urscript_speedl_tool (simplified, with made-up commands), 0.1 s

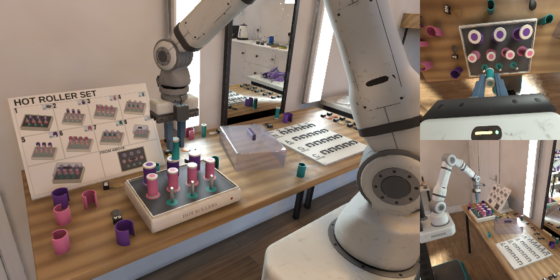R -79 331 697, 0 100 0, 84 0 55, 21. Base. Camera 533, 1 41 91, 100 -3 0

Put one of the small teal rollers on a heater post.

speedl(in_tool([-0.063, -0.067, 0.113, 0.00, 0.00, 0.00]), a=5)
rq_move(230)
set_base([0.000, 0.000, 0.00])
